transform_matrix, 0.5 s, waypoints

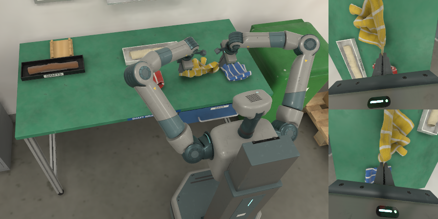R 564 -85 972, 32 0 -95, 95 0 32, 2. L 563 155 973, 31 0 -95, -95 0 -31, 2. Base. Camera -574 588 2195, 58 -18 -80, -24 -97 5
right matrix: 0.000 0.948 0.320 0.564 1.000 0.001 -0.001 -0.085 -0.001 0.320 -0.948 0.972; gripper: 0.002
left matrix: -0.003 -0.949 0.315 0.563 -1.000 0.003 -0.001 0.155 0.000 -0.315 -0.949 0.973; gripper: 0.002
base: 0.000 0.000 0.000

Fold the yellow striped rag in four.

right matrix: 0.001 0.973 0.232 0.502 1.000 -0.002 0.002 -0.085 0.003 0.232 -0.973 0.921; gripper: 0.000
left matrix: 0.005 -0.974 0.228 0.501 -1.000 -0.006 -0.003 0.155 0.004 -0.228 -0.974 0.922; gripper: 0.000
